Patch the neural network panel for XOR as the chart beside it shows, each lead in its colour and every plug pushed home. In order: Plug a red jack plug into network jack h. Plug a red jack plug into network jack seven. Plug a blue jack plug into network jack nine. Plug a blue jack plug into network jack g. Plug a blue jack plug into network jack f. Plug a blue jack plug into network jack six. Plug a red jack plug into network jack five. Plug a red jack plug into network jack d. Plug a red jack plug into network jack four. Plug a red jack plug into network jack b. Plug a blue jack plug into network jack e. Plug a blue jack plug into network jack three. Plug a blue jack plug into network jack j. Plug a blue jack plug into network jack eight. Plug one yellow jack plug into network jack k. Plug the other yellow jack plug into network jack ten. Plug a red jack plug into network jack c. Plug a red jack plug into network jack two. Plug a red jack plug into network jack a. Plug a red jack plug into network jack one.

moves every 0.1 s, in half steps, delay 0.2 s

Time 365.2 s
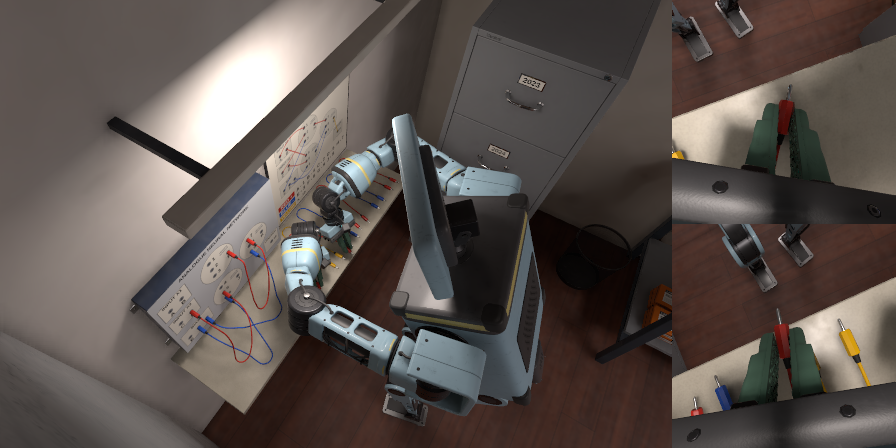C557 R511827432535588467431500428011e553760495 L486831401518590460409500459011e481758351

R514422485515456521500 L528406474520500508500
R516412484515452526500 L528402474523500509500
R517414486514452527500 L526404475523498509500
R515424487510456525500e498444497 L524414479520498508500
R512438489506464520500 L520428484517500508500
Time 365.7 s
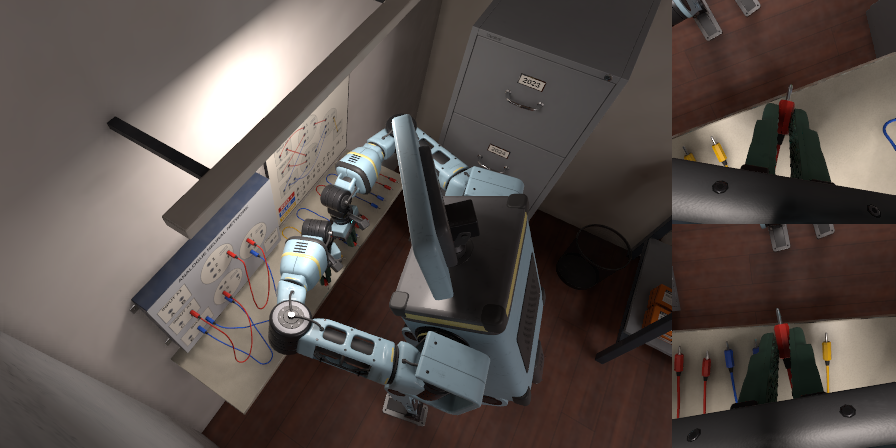C557 R514807429524596490463500407011e550748494 L493807394510597477409500459011e473740334

R507456493505476514500 L514450488511500505500
R504472495503484508500 L509470492507500503500
R502488499 L505486497
R500496500498498501500
R500500500
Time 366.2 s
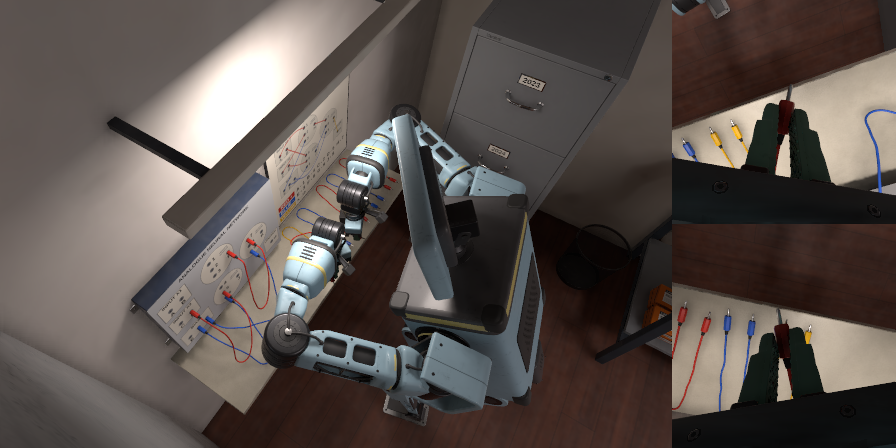C557 R516794427512599499488501401011e550738494 L497793390505599489409500458011e472730323

R500500500500500500500
B500501501
B501505510
B502513524
B503521538
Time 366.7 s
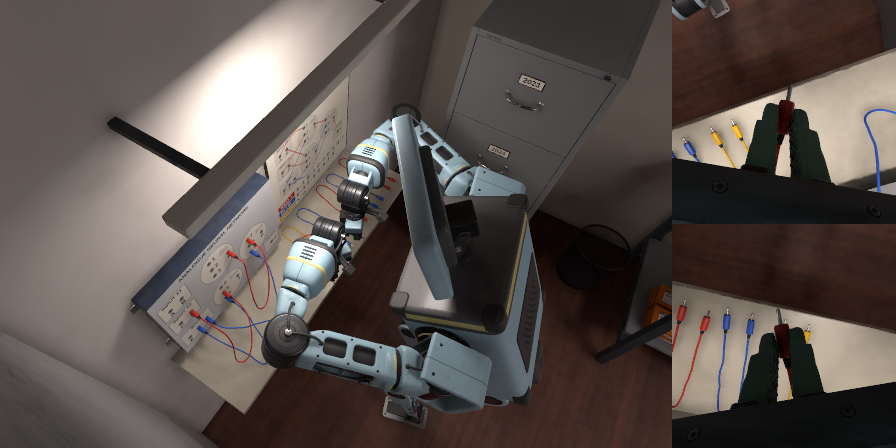C557 R516794426511599499488500401011e550737494 L497792390505599489409500458011e472729323

B504525544
B504524541
L500500500 B503517529
B501507513
hold
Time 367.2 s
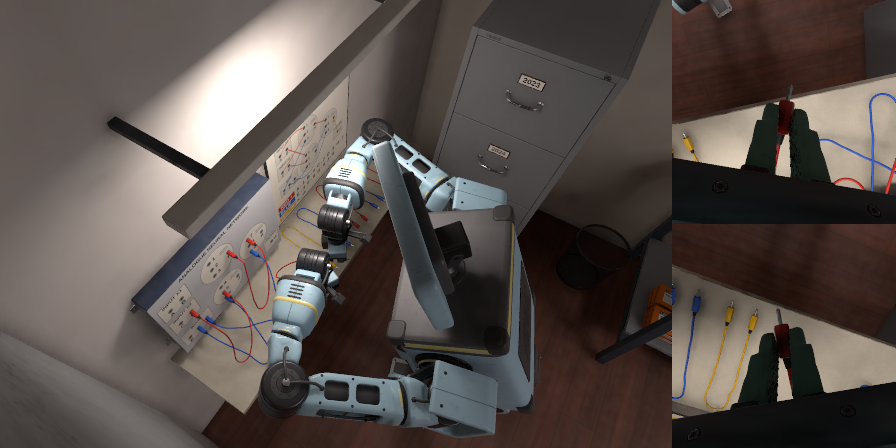C557 R502794405512599501502501400011e528737478 L488793366507599490416500446011e473729299

hold
hold
hold
hold
hold
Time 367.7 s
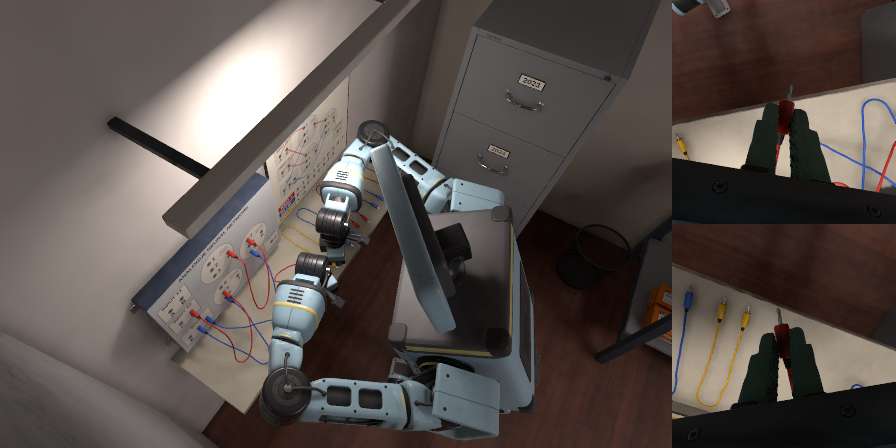C557 R502794404512599500503500400011e525737475 L488793365506599490416500445011e473729295

hold
hold
R492494496500494500500 L493492493500506500500
R481486494500486500500 L481484484500514500500
R465472488500474500500 L465468471500526500500
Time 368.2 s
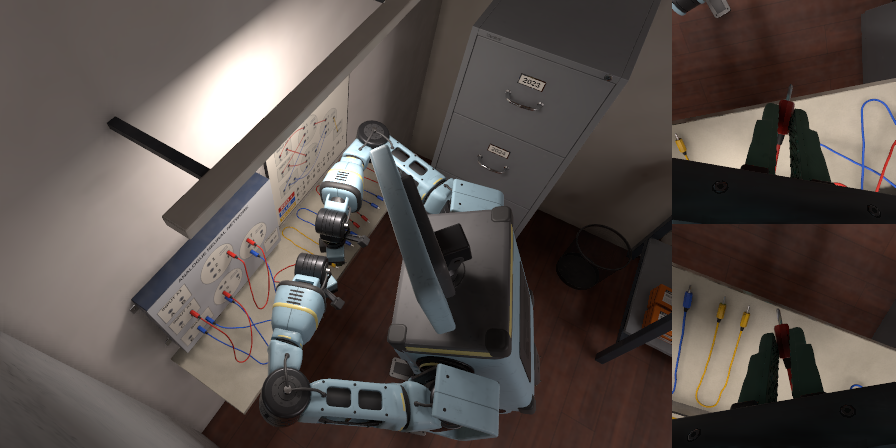C557 R502794404512599501503500400011e525737475 L488792365506599490416500445011e473729294

R450460481502462499500 L450456459497538499500
R437452475502452499500 L438444448497546499500
R428446472501446497500 L430438441497552499500
R426442470501442497500 L428432438497556499500
R429444471502440499500e469458437 L430436441497558499500
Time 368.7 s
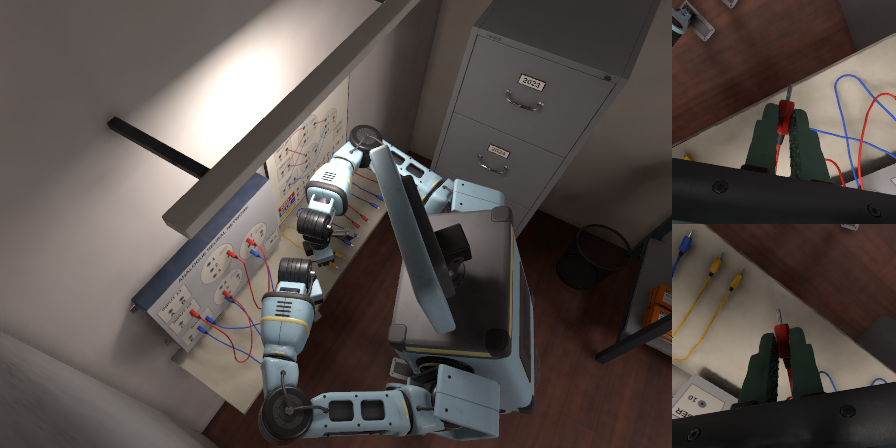C557 R489784399512599505535500407011e518734467 L476781355503599488403500475011e474727286

R435450476501438502500e478444440 L437440446498562501500e518470459
R443458481501436502500e488442447 L447450454497564502500e520466465
R455466485500430500500e491464455 L457460462497568502500e514480471
R464468486501424502500e493474466 L464464472498572501500e511490473
R469482487503422501500e497474471 L470474477497576499500e507500478
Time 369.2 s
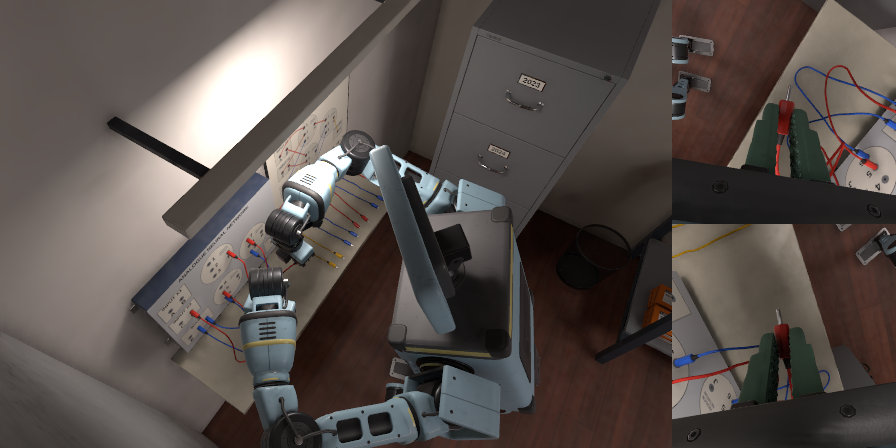C557 R472771393509599512581500441011e511723451 L459766340495599486405500530011e478720274

R470486484503424501500e497478471 L469476483497578502500e505502479
R467500474506428501500e488494462 L462478487496578505500e503504486
R462514463511432502500 L453478491496578508500e502504489
R455528448515438504500 L442478496493578512500e502504492
R451538439516442506500 L432478500494578516500e501502494
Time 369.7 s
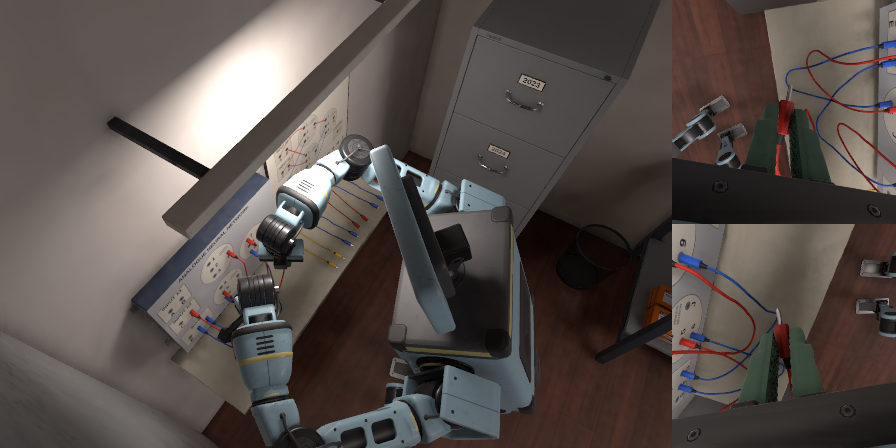C557 R463768387498598517600501506011e509718442 L449759335485598491447499585011e480719268

R449546436516446509500 L429478505496576519500e502504492
R446544442515448511500 L428478508499574520500e502506489
R437544461515448514500 L428486515502568518500
R427540482513450515500 L428490525504562517500
R418536508512454514500e492536496 L431502538504552517500
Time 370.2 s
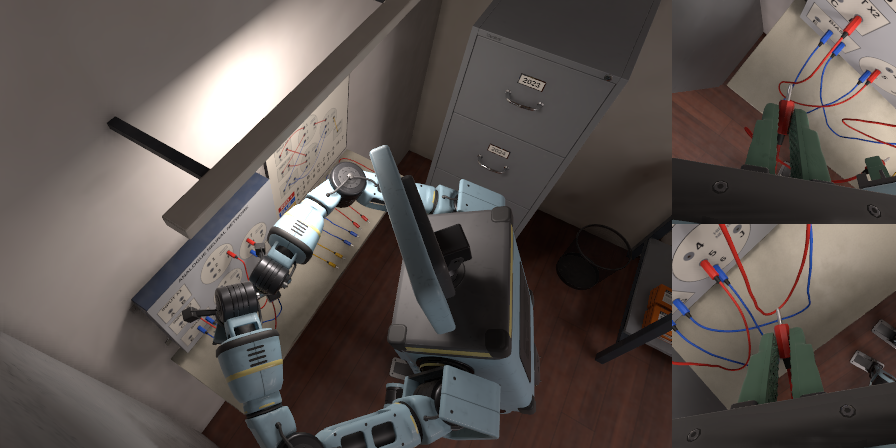C557 R449778372480594526583502555011e504722423 L431753336468595505515500599011e481721266

R416532526510460515500e492532510 L437506546506540515500
R424526535507468514500 L446510545505528511500
R439518532505478511500 L457506537506518508500
R459512521502488506500 L474504525505510507500
R478506510501496504500 L486502512
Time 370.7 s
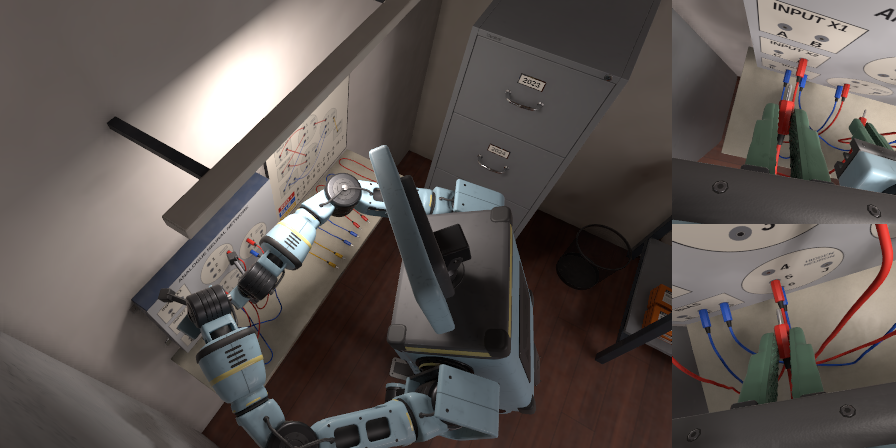C557 R429787375459588524557504582011e502730420 L414754346462590523551500586011e477725271

R491502504 L495502503
hold
hold
hold
R495510503 L500500500
R488522508499498498500
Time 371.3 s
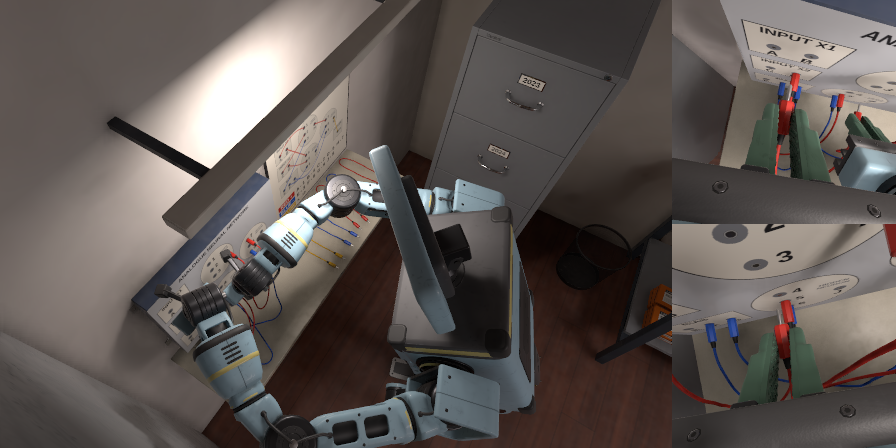C557 R425788378456587523554505584011e502732421 L411754348461588525554499584011e476726274

R486536507
R486540507499498498500 L501500502500502500500
R489534505
R493526505 L500500500
R493514505
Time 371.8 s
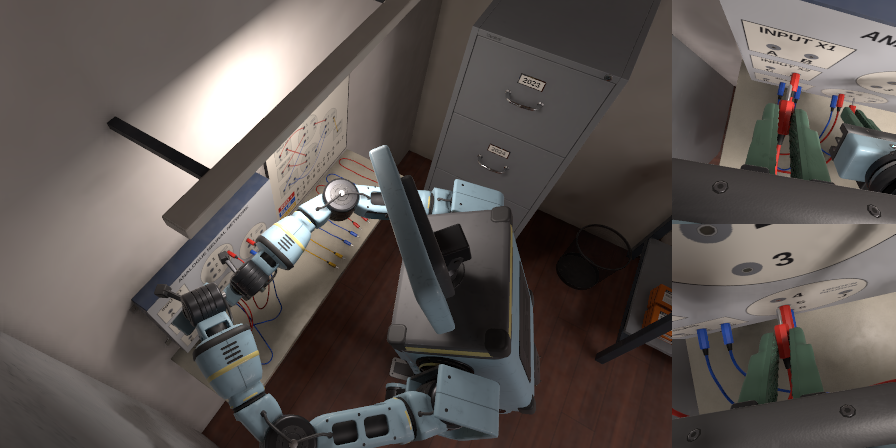C557 R422795379457588522553504585011e501736420 L411755348461589525554499584011e476726274

R490506507
R490500507
R492500506
hold
hold
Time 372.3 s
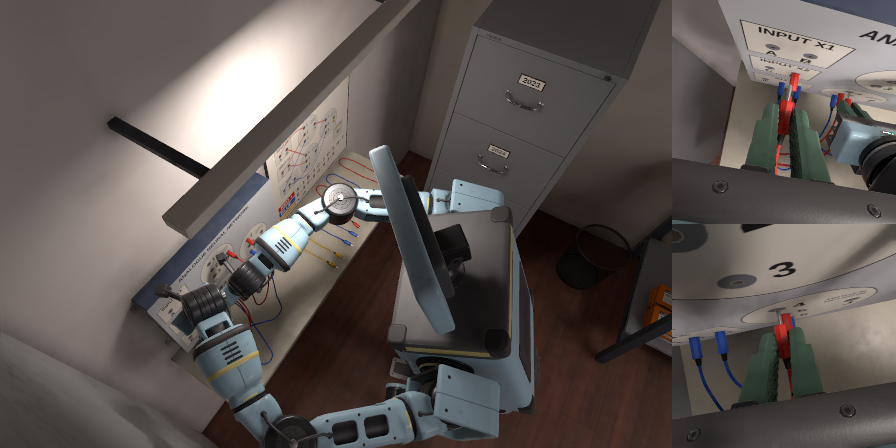C557 R420799381457588522553504585011e501739419 L411755348461589526554499584011e476727274

hold
R498500504
R493500507
R485500510
R479500515
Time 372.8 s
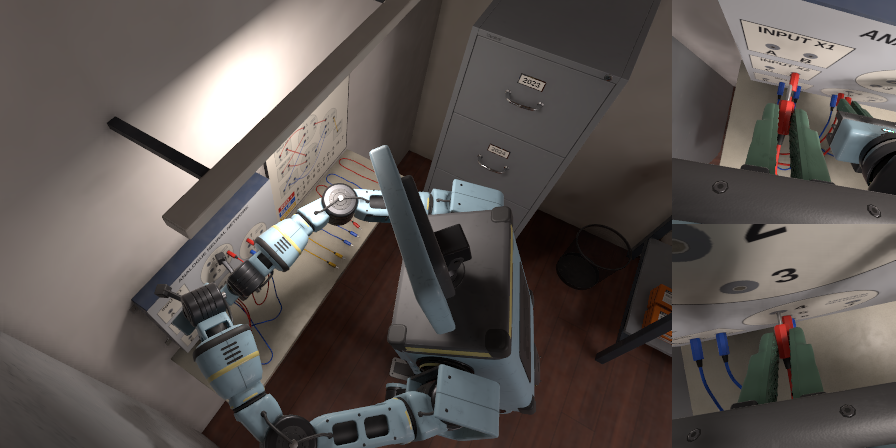C557 R419799381457588522553505585011e500739419 L411755348461589526554499584011e476727274

R480500516
R480500516
R484500511
R495500506
R501500502
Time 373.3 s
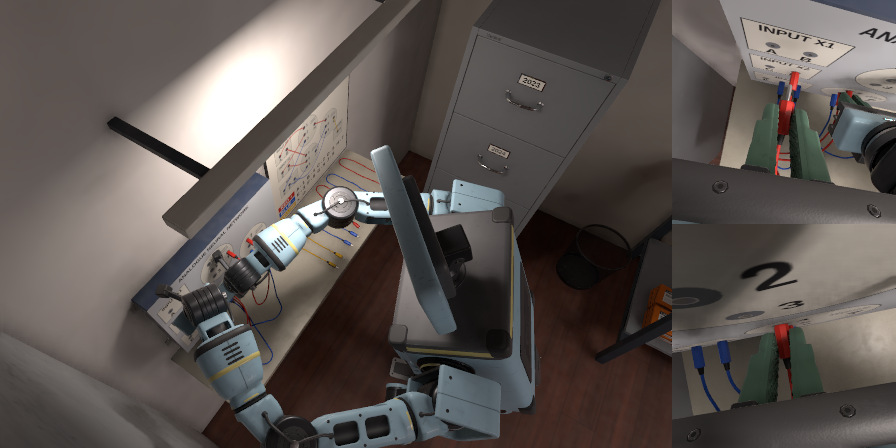C557 R417799382458588521553504585011e500740417 L412754348461588526554499584011e476727274

R503500501
hold
hold
R503500501500502500511
hold
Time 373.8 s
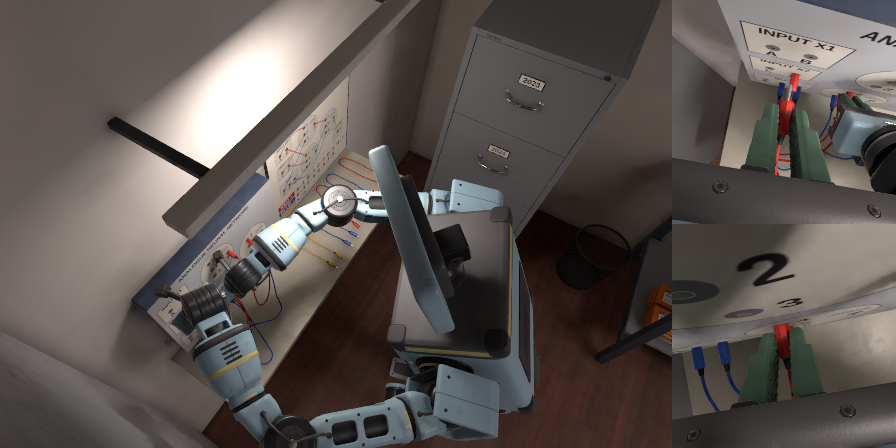C557 R417799382457588522553505585011e500740418 L411755348461589526554499584011e476727274

hold
hold
R500498500
R503492498
R508482494
